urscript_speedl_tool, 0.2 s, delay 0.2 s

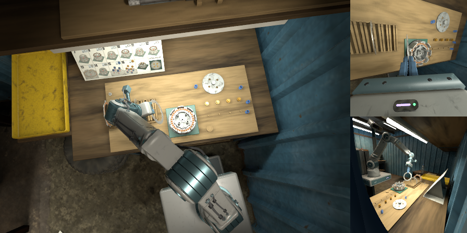R -101 926 198, 39 90 20, 87 -43 23, 2. Base. Camera 1128, 0 98 19, 100 0 0

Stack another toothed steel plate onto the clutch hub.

speedl(in_tool([-0.092, 0.053, 0.039, -0.64, 0.17, -0.19]), a=5)
rq_move(255)
set_base([0.000, 0.000, 0.00])
